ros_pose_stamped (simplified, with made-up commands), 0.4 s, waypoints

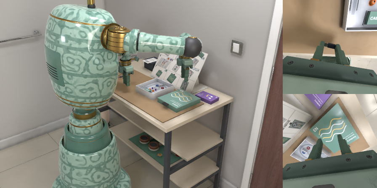R 509 -241 150, 0 -1 -100, -46 -89 0, 43. L 321 55 66, 1 0 -100, -18 -98 -1, 31. Base. Camera -641 -1324 844, 55 70 -45, 79 -62 -1
right_pose: {position: {x: 0.5086, y: -0.2413, z: 0.1504}, orientation: {x: 0.972, y: -0.236, z: 0.003, w: 0.003}}
right_gripper: {position: 0.0432}
left_pose: {position: {x: 0.3208, y: 0.0549, z: 0.0658}, orientation: {x: -0.996, y: 0.090, z: -0.007, w: 0.003}}
left_gripper: {position: 0.0310}
base: {forward: 0.0000, left: 0.0000, turn_left: 0.000}

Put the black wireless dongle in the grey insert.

right_pose: {position: {x: 0.5086, y: -0.2412, z: 0.1503}, orientation: {x: 0.972, y: -0.236, z: 0.003, w: 0.003}}
left_pose: {position: {x: 0.3451, y: 0.0376, z: 0.0731}, orientation: {x: -0.982, y: -0.187, z: -0.006, w: 0.003}}
left_gripper: {position: 0.0294}
